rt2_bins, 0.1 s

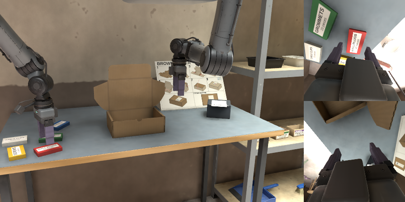R 394 -207 172, 0 0 -100, 98 -18 0, 91. L 272 384 56, 0 0 -100, -94 -34 0, 71. Base. Camera -779 305 467, 92 -30 -26, -31 -95 0

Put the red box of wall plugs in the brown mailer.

0 128 128 128 128 128 128 8 128 128 122 128 128 128 64 128 128 128
